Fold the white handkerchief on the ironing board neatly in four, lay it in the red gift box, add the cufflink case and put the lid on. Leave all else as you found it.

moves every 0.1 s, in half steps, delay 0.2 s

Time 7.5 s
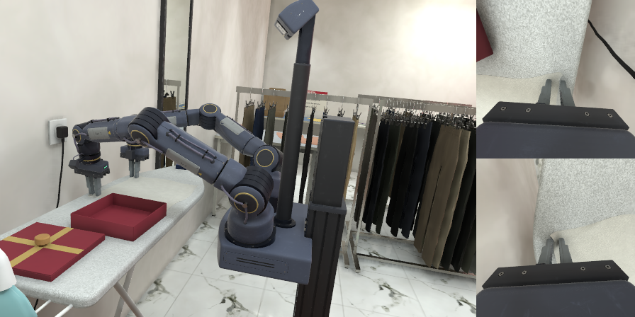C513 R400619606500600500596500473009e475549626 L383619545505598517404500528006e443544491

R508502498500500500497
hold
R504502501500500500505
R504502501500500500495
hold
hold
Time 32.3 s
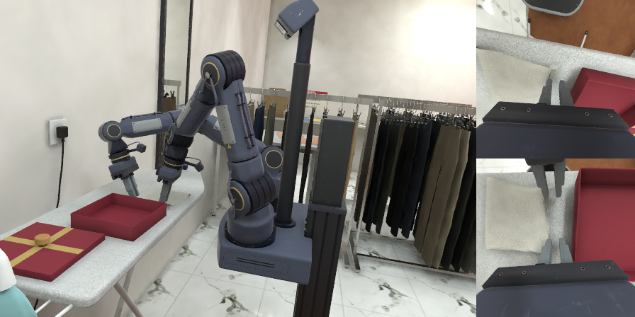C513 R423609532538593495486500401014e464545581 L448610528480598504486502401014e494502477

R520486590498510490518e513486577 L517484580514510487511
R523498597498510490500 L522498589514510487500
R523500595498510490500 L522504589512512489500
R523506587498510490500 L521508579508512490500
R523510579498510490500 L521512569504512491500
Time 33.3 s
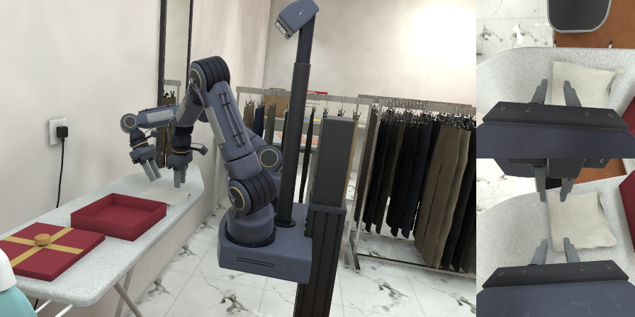C513 R432608569550585483469500405032e472539609 L456609561500598518470517406032e483506492

R502498500500500500503
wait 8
R502498498
hold
R502498498
hold
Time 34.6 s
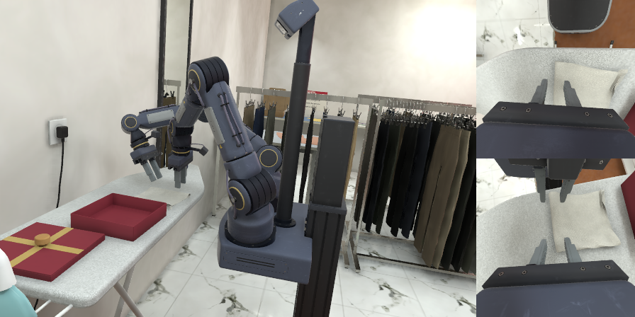C513 R432608570550585483469500405035e472539610 L456609562500598518470517406032e482506493

hold
R500522490500496500500 L495522497487496505500
R500544484502492500500 L489546496475492507500
R501550487502492500500 L491552498475492507500
R501536494500494500489e487524499 L497538497485494505491
R501520494 L500520492492498502500
R500508490500500500479 L500504490498500500481
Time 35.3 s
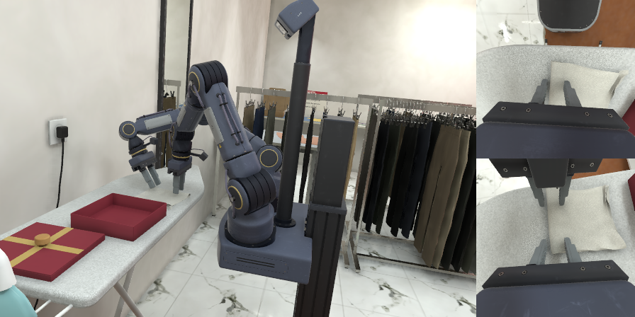C513 R432615568551585486473501404035e470543608 L454616562496600505473504404032e481509503

R499500486 L497502486
R499500488500500502493 L497500486500500500477
R497500488 L499500488
R497500488500500500497 L499502488
L500502490
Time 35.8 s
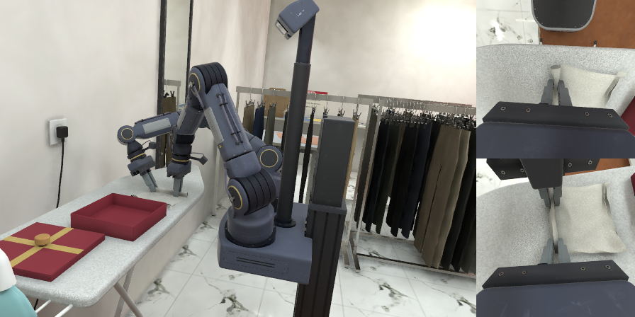C513 R431618565551585487474500403007e468545607 L453619559495600501474500403008e481509504

R501500496500500500504 L501500494500500500497
hold
R502500498500500502495
L503502497
hold
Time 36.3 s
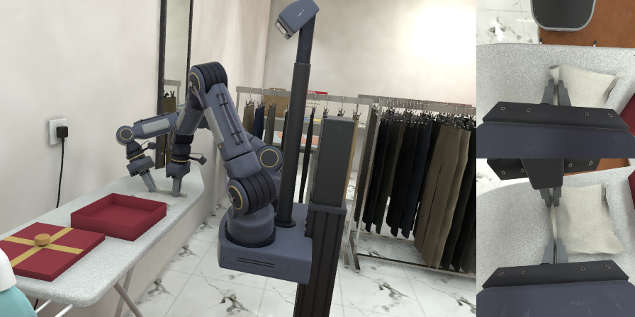C513 R431618564552585487475500403005e468545606 L453619558495600502474500403007e481509503

hold
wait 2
R499488496 L503490493
R498476492 L502476489
R499466488 L500468490
R500468490 L500468490
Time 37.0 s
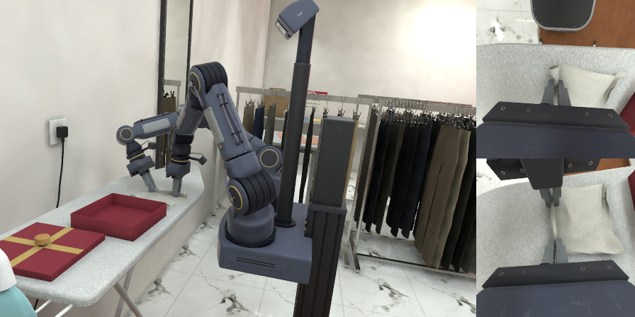C513 R431617564551585487475500403003e468545606 L453618558495600501474500403006e481509503

R501478494 L499478494
R502490498
L502498500
hold
hold
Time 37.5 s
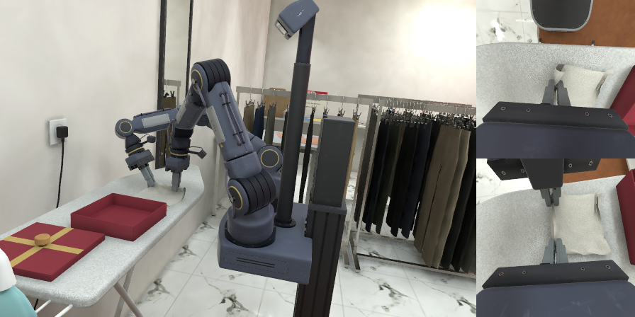C513 R431611562551585487474500403003e468543604 L452613556495600501474500403006e483507499

R501476496498514502500 L497478484499514504500
R500452492495530507500 L493456469495528507500
R501430485494536510500 L491434459494536510500
R502420479494536510500 L488426455494536510500
R499416478496536509500e538458516 L485420452495536507500
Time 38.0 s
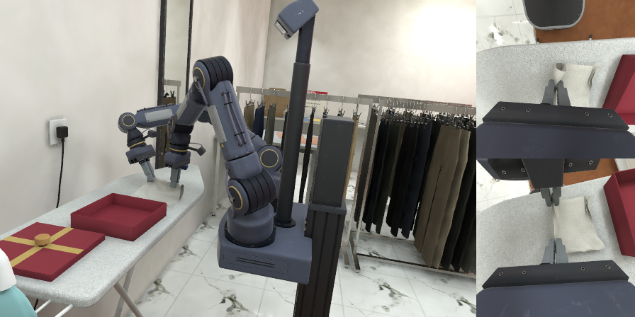C513 R430603560545586476459497409003e473537608 L451604551491600500458496409006e487504491

R501414477495536507500 L483418452495536507500
R502414479493536508500 L484416456494536510500
R504412479494536510500 L485416458494536510500
R506412478496536509500 L483416459494536510500
R503414477496536509500 L480418457494534510500
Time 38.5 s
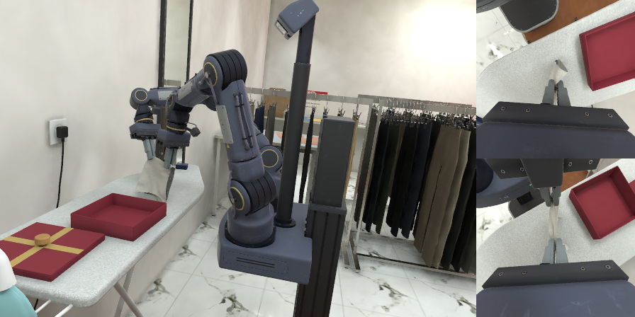C513 R430583555529588462434489425003e483527611 L447585540484599500434489426006e494502478

R497422466494536510500 L473424451494536510500
R488438455493536508500 L464438440495536507490
R477458444493536508500 L452458429495536507500
R469478435494536510500 L442478423494534510500
R467492432496536509500e497494476 L438490421494534510500
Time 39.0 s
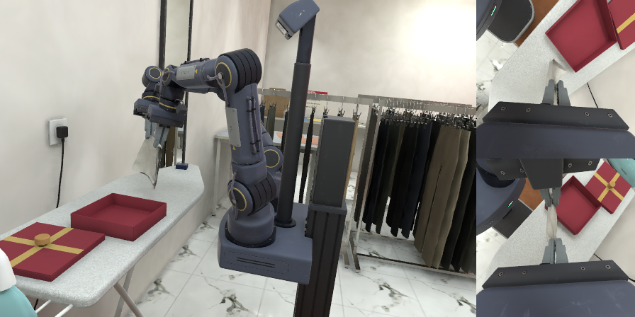C513 R429563546508587452415481452003e494517609 L439566526477597503414481452006e502501466

R467498432496536509500 L438496421494536510500
R466500430494534510500 L438498423494536510500
R466500430494534510500 L438498423494536510500
R466502428496536509500 L438498423496536509500
R468508427496538509500 L439502425496536509500
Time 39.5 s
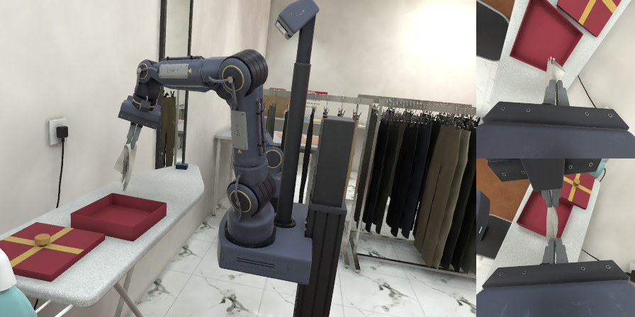C513 R419561528485585449406472482003e494514602 L422564506471595506406472482003e505502460

R477530440494536511500 L448524442494536511500
R486554456494536511500 L458550458494536510500
R499574478496532509500 L473572479494532510500
R507584494497526507500 L487582495495526507500
R509584502497516505500 L498580502497516505500
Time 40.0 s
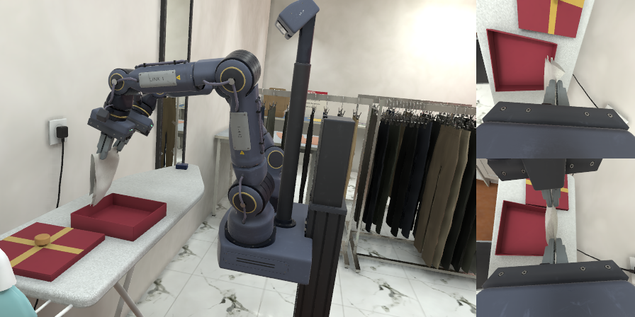C513 R412572511460580455408464517003e494511588 L407574489466593513408464517003e501503460

R509572502498506500500 L505570503498506500500
R520564498498500492500e478514501 L520562498498502492500
R536558494497500484500 L537558492497500486500
R545558490494500483500 L547556490496500482500
R549558489494500483500 L549558489494500481500
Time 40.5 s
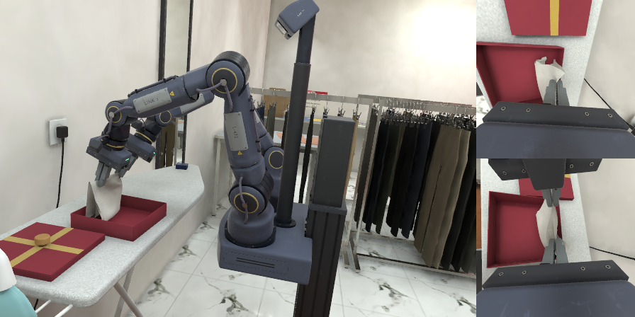C513 R415590511458580457409466524003e493512586 L409591489469594514409466524003e496504460

R547558490496500480500 L549558489494500481500
R549560489496500480500 L549560489494500483500
R551556489496500480500 L551558489496500482500
R551554489494500483500 L551552489496500482500
R547544490495500485500 L549544489495500485500
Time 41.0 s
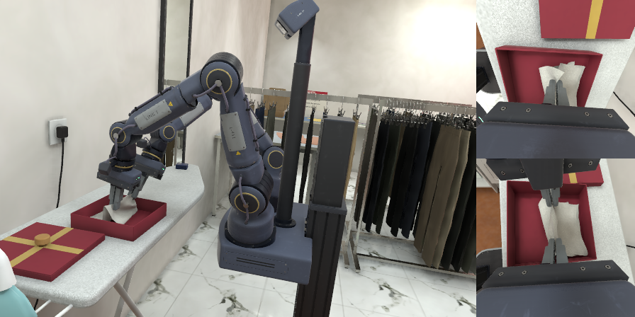C513 R427606508472584453405483525003e488515586 L421607486484598510405482525003e493505461

R539530491497500488500 L539530491495500489500
R523516495 L525516494
hold
hold
R502498502
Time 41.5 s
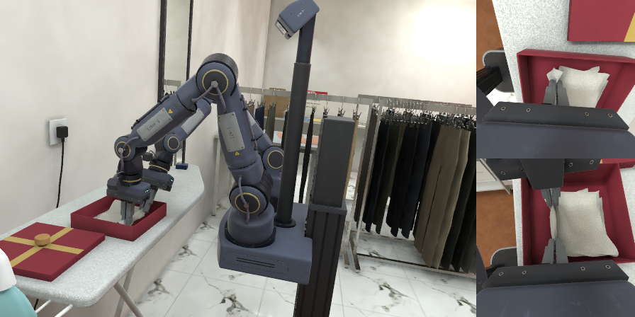C513 R436615505481585451404493526003e485518585 L430616483494600507404493526003e490506461

R502498502500500500510 L502500502500500500510
R502498502500500500509 L502500502500500500509
hold
R502498502
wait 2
R504498501 L502496502
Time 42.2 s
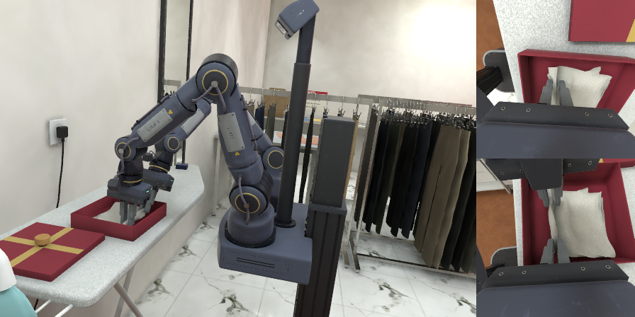C513 R436615505481585451404493526012e485518585 L431616483495600507404493526012e490506461

R512490499497500497500 L512490497499500496500
R521484495496500493500 L521484495498500492500
R523488495498500492500 L525488494498500490500
R523496495498500492500 L524496497498500492500
R518510496 L518510496499500494500
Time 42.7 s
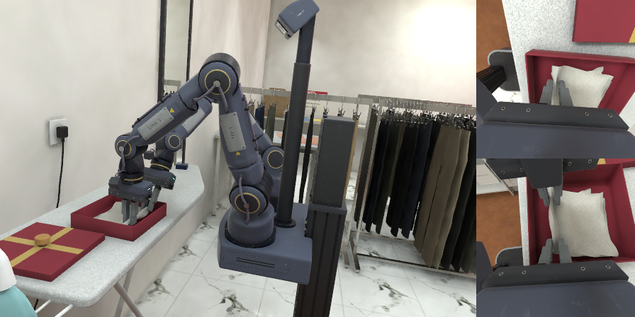C513 R440613505484585450403498526012e486517586 L434614483499600506403498526012e492505461

R510522500 L510520498
R506520501 L506520499
R502504502e491508506 L502506502
R500474502e505498513 L500476502
R498448502 L500446502
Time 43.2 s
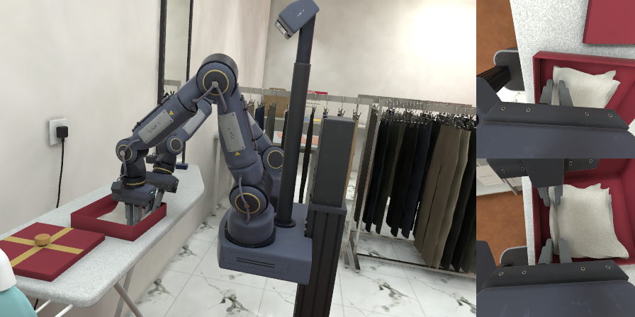C513 R442616504486585449403500526012e484519586 L436617482502600505403500526012e490506461

R500428500 L500426502
R501422504 L498422502
R502432520 L498440502
R507446540 L500460502
R509458561 L498468498
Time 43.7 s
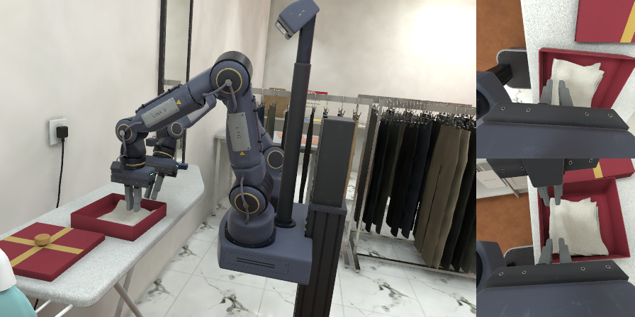C513 R442600506486585449403500526012e492513591 L435601482501600505403500526012e500504459

R509466578500498500500 L495466495500498500500
R507480589502492500500 L487464488498488500500
R506492593504486501500 L482466483498478500500
R504498593507476505500e521506557 L474476477500470500500
R504500593510468508500 L471484471500464500504
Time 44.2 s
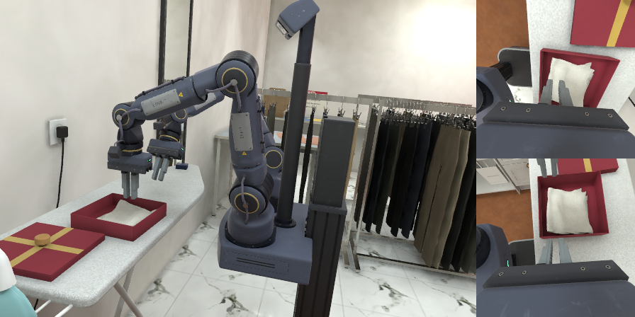C513 R443593523488585449403499522012e500510602 L433593480501600505402500520012e502503458

R502500594510464508500 L467492470498462498500
R504500593510464508508 L469496470498464498511
R504500595510466508500 L469500470498464500500
R505500597512464508517 L467500468498462500518
R504500593511464506500 L467500468498462500500
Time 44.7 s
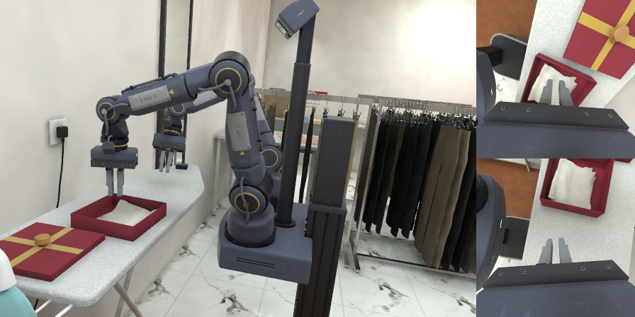C513 R443593551496589455401491490012e508512616 L424591472500600504401501485023e496504460

R502500594510464506525 L467502468500464500507
R502500596510464508500e512510528 L468502468500464500500
R504500595512464508508e512510526 L469502470498464500508
R502500596512464508500 L469502470498462498500
R502500594510466508509 L469500470498464498507
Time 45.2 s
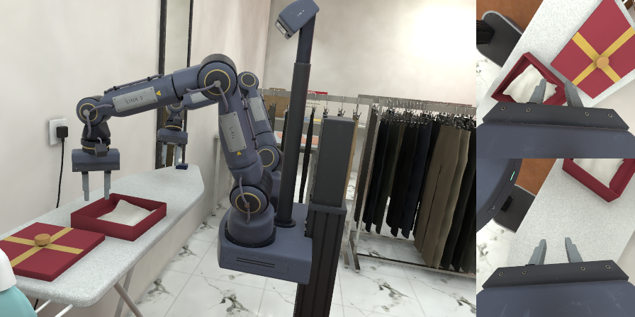C513 R444593574503593462409487461043e511513622 L415591464500600504411501455043e490506461

R502500596510464508500 L467500468498462500500
R502500594512464508508 L467500468500464500504
R502500594512464508500 L468502468500464500500
R502500594510466508508 L468502468498464500500
R502500596510466508500 L469500472498464500500
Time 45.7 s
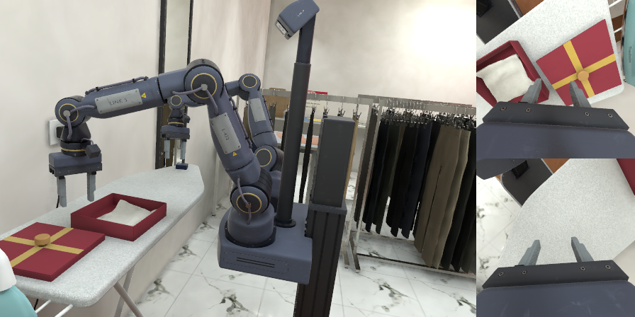C513 R444593599507596473428487432063e514515627 L406592456500600502431502428056e482509462

R502500596512464508500e504514520 L469500472498464500500
R502500596512464508500 L471502471498462500500
R500500594510464508500 L474502475498462500500
R500498594510466508500 L479500478500464500500
R500500596512464508500 L482500481500466500500
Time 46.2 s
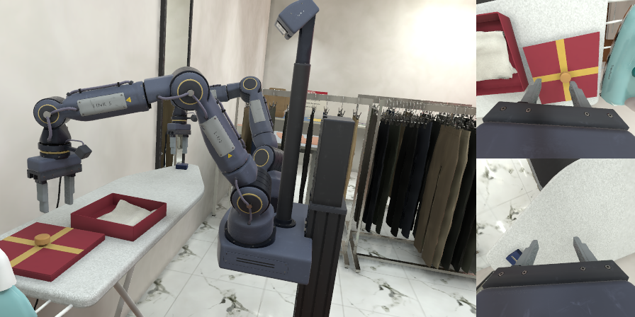C513 R444593624507599485454489412071e517517631 L397592448500600501459500409056e473514463

R502506594512464508500 L486500485498474500500
R502512592512464508500 L489500488500484500500
R504524583510466508500 L494498491500494500500
R505536569510468508500e504522526 L497498495
R504538548507478505500 L500498498
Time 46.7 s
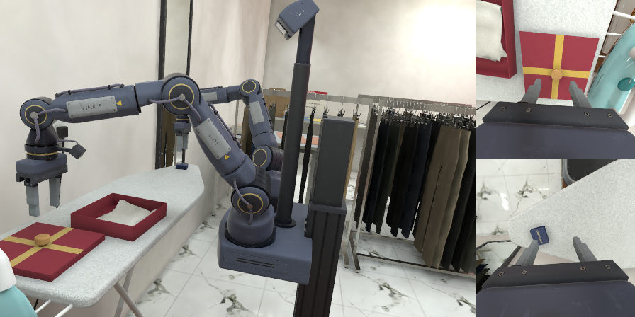C513 R444595649503600496486496401071e517521635 L393593444500600500482500402056e468518464

R505532532505488503500
R504520518
R504510507
R502502502500500500500
hold
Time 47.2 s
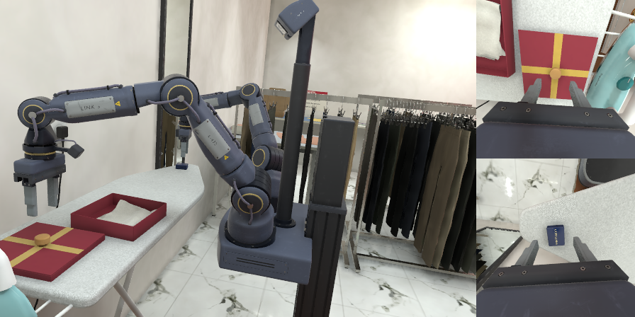C513 R444603659500600500500500400071e518525640 L392593444500600500481500402056e467519464

hold
R496520499
R492542500500498500500
R492556502
R494556501
R498546500
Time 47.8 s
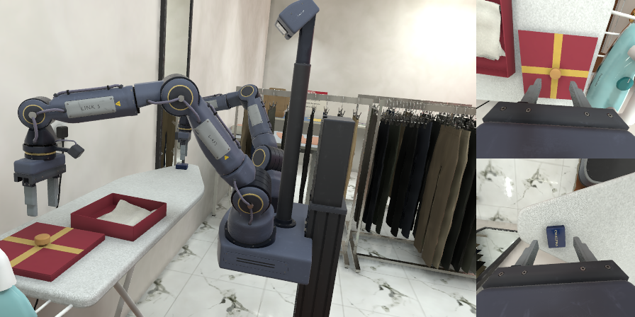C513 R443608659500600500501500400071e516527641 L393593444500600500481500402056e467519464

R502534500
R502516500
hold
hold
R502498500500500500470
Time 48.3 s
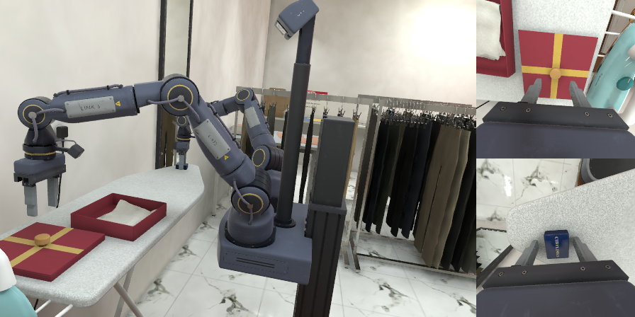C513 R442619660500600500501500400071e514531644 L392593444500600500481500402056e467519464

hold
hold
hold
hold
hold
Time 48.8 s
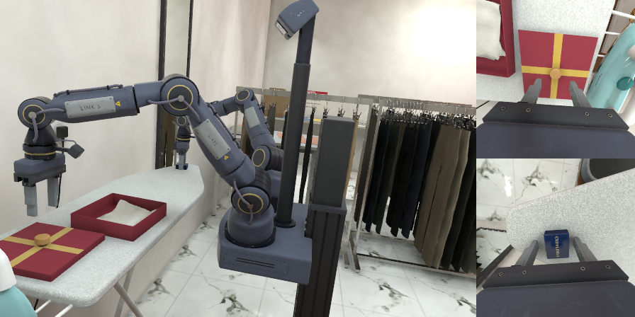C513 R442619660500600500501500400060e514531644 L392593444500600500481500402056e467519464

hold
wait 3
R502470500
R501440496
R500418484
R499412467e514470479
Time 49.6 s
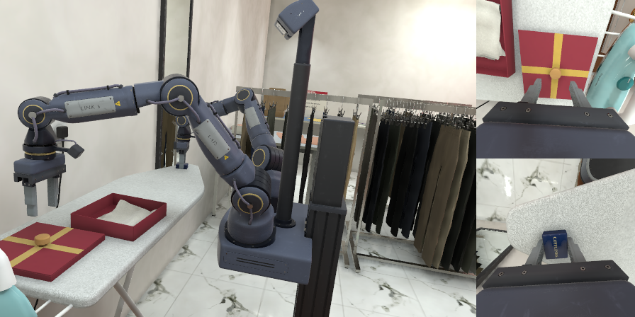C513 R442615660500600500501500400045e515528642 L392593444500600500481500402056e467519464

R494434436e507472478
R491466410500502500500e499478476
R487486394500504500500
R488494390500506500500
R491498391498506500500
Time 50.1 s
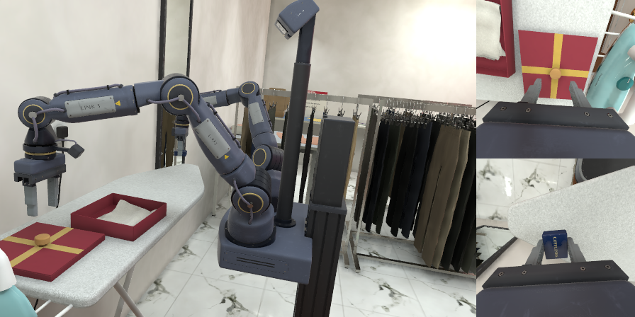C513 R441600647500600500501500400045e517522637 L393593444500600500481500402056e467518464

R491500393498506500500
R489498392500506500500
R488498390500506500500
R488498388498506500500e463502481
R489500392498506500500
